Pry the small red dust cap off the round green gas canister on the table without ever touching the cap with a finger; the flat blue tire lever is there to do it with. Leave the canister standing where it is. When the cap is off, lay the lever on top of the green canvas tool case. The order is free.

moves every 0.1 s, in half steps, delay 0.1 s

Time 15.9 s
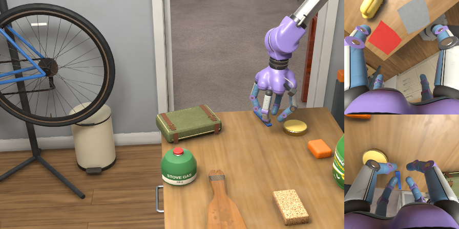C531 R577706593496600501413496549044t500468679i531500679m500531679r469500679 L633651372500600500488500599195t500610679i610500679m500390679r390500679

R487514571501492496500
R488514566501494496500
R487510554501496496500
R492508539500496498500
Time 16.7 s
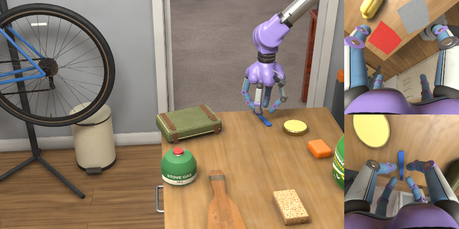C531 R573710612500600500410500543044t500468679i531500679m500531679r469500679 L633651372500600500488500599195t500610679i610500679m500390679r390500679

hold
R500512502
R500522502
R501526504
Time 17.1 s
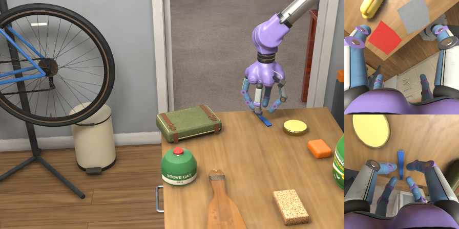C531 R573711613500600500410500543044t500468679i531500679m500531679r469500679 L633651372500600500488500599195t500610679i610500679m500390679r390500679

R503524503
R500520502
R500518500
R500516500500498500500
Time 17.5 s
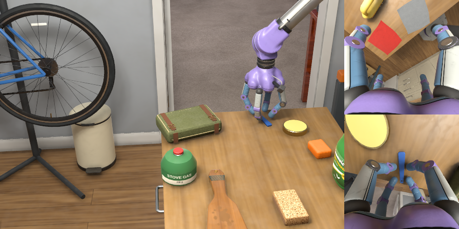C531 R573716613500600500410500543044t500468679i531500679m500531679r469500679 L633651372500600500488500599195t500610679i610500679m500390679r390500679

R500514500
R500510500
R500504500
hold
